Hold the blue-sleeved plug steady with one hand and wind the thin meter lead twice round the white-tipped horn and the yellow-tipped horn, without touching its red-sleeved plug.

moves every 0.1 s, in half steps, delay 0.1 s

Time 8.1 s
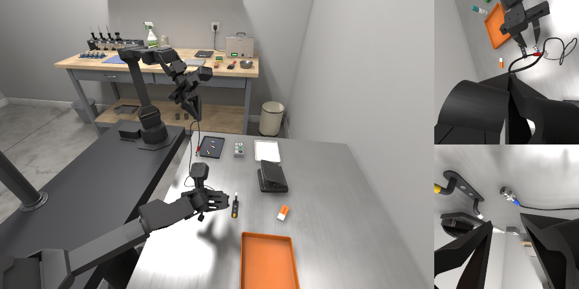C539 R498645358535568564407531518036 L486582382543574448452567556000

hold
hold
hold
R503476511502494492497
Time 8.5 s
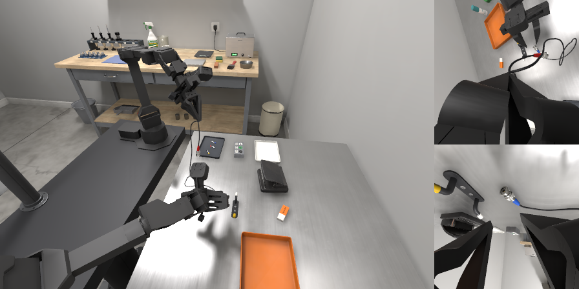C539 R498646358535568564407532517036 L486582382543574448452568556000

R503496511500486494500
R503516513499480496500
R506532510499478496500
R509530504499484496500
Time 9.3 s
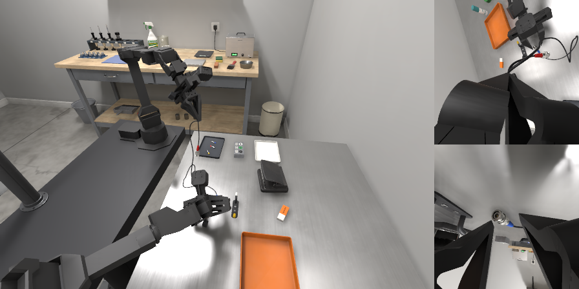C539 R498655359527570566406533503034 L486582382543574448452568556000

hold
hold
hold
hold
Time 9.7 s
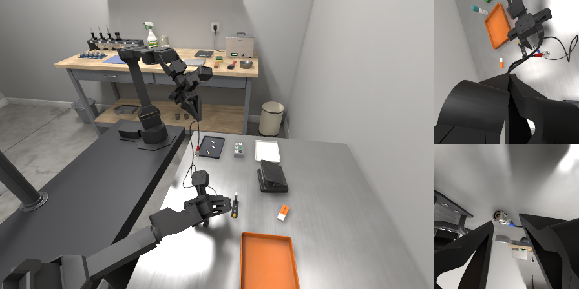C539 R498655360527569567406533503033 L486582382543574448452568556000

R507496498
R505490497500500498467
hold
hold
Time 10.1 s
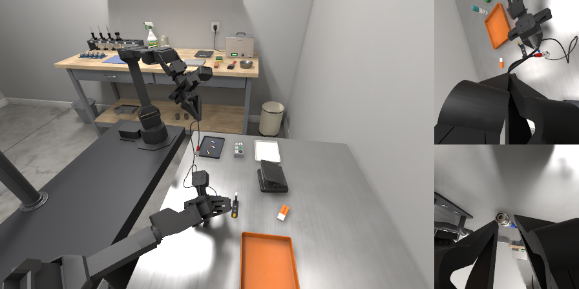C539 R498656360527570567406533503021 L486582382543574448452568556000

hold
R505482497501502496500 L501462504
R501468488501508496500 L505442495
R497452472501518496500 L510414484491498496500
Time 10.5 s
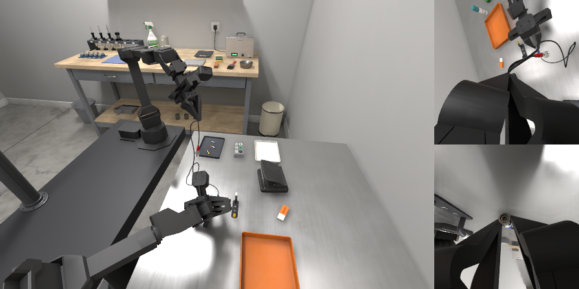C539 R498656359527570566406533504013 L486582382543574448452568556000

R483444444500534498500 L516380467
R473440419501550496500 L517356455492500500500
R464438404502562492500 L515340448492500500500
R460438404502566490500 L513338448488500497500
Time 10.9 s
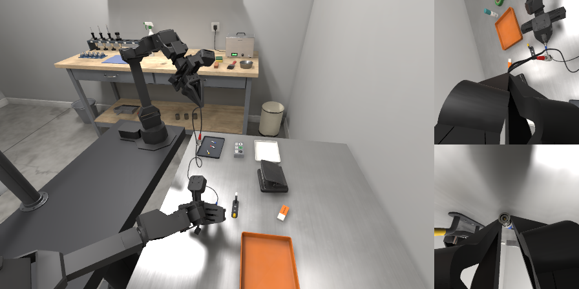C539 R495656349538572558407531522013 L489566377544572447451569554000

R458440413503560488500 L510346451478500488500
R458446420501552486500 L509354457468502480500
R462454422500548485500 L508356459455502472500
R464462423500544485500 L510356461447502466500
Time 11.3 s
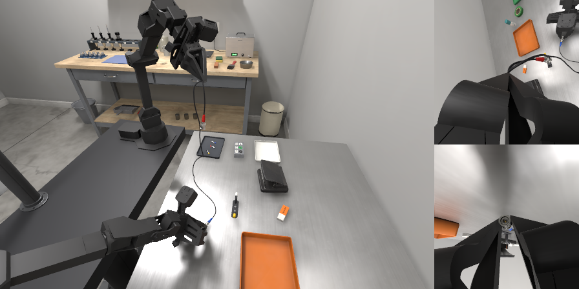C539 R488655333556573539422529556013 L492544369547565440455576547000

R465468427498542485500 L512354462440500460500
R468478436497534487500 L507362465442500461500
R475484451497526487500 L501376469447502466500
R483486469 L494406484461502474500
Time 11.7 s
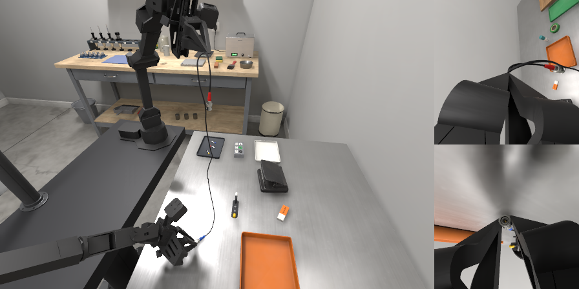C539 R482655321566571523440531574013 L496526362557536426471593523000

R492488482498508493500 L491434496
hold
R500490492
hold
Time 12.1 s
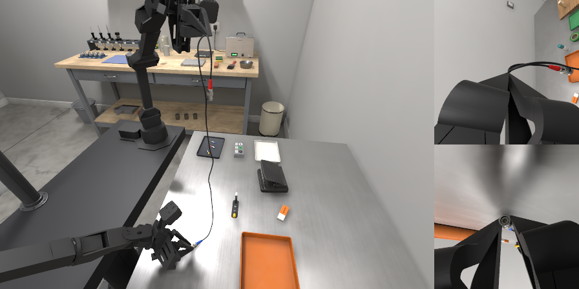C539 R481655319569569520444534576013 L497520360558524422478597513000

hold
hold
hold
hold
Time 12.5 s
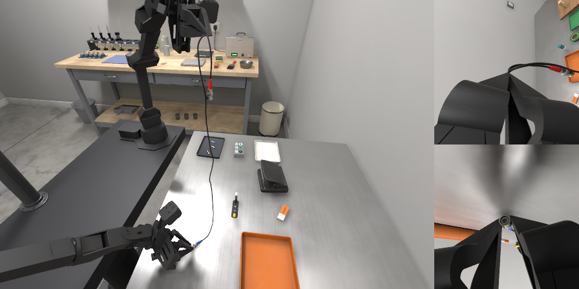C539 R481655319569569520444534576013 L497520360558524422478597513000

hold
hold
L491492485494502499500
L499510463496504501500
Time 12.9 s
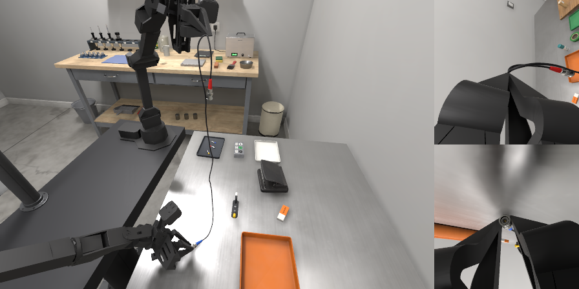C539 R481655319569569519444534576013 L497520360558524422478597513000

L510542428498506501500
L518568402497508503500
L523576390496508501500
L530588386495506503500
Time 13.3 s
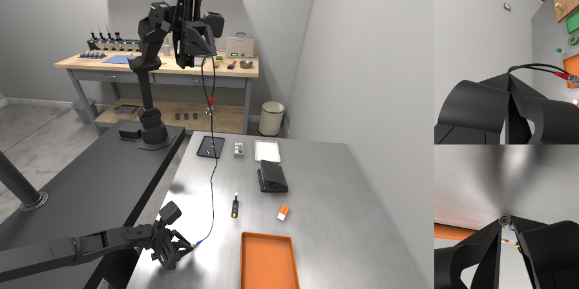C539 R481655319569569519444534576013 L499526351557525421477596514000

L539596392495504503500
L548598407493500502500
L561594429493496502500
L573600446493494504500
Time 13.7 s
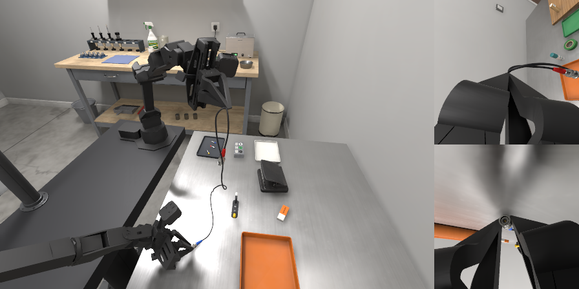C539 R481655319569569519444534576013 L507546332554526420474596514000

L585610465498490510500
L597614485499486512500
L600612502502482517500
L596612513503480521500
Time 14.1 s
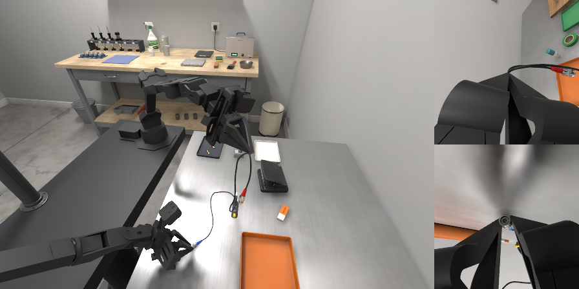C539 R481655319569569519444534576013 L520567325556530423467594513000

L592612527506478526500
L588606543507476531500
L583600562509472537500
L576592583510466544500
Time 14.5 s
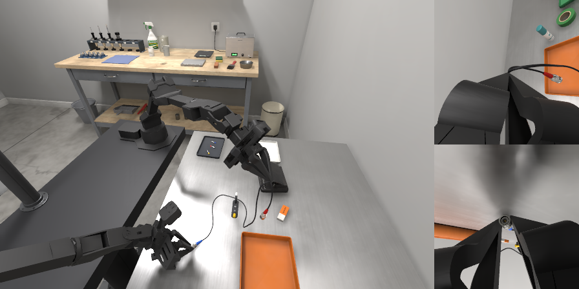C539 R481655319569569519444534576013 L533590328558545432450585514000

L560574608510460552500
L542552628506454557500
L521526646497448553500
L501500661485444542500
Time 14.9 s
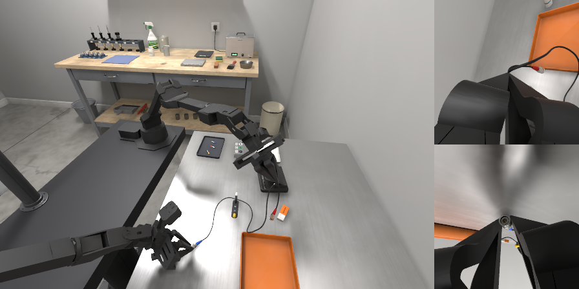C539 R481655319569569519444534576013 L542609344553567448423564505000

L489460668475444527500
L486444672470446513500
L486450674473448508500
L489458677476452504500
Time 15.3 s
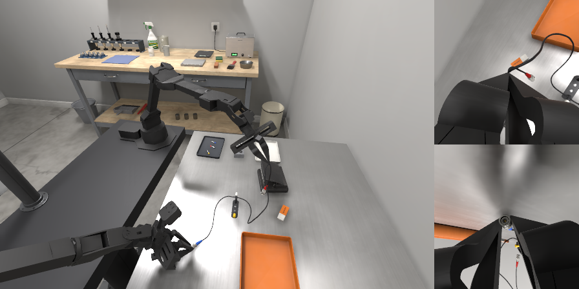C539 R481655319569569519444534576013 L540612369553573458415547474000

L496464674481456501500
L507468671484458498500
L516470669488460497500
L520472668491460496500
